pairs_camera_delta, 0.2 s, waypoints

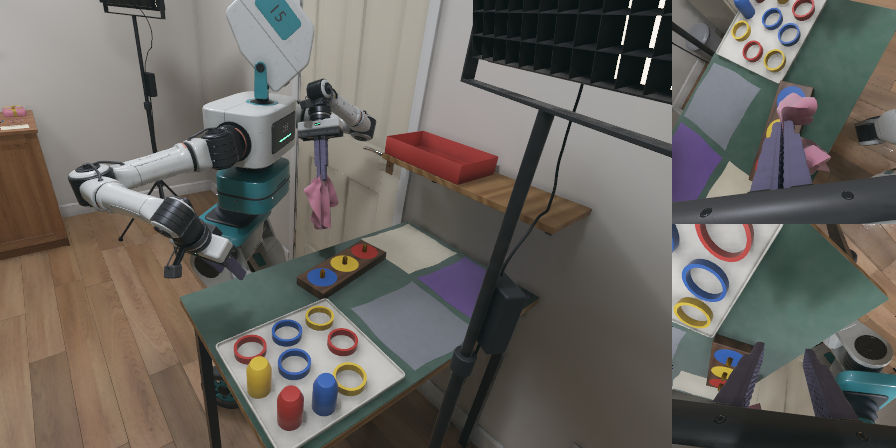R -257 112 931, 17 48 86, -91 -26 33, 50. L -41 -141 1137, 4 100 -4, -95 5 30, 2. Base. Camera 723, 8 -87 -48

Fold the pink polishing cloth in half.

R: position x=+4 y=+0 z=+1 rotation rx=+0.0 ry=-0.3 rz=-0.2 | L: position x=+3 y=-1 z=+3 rotation rx=+0.1 ry=-0.7 rz=-0.4 grip=-1
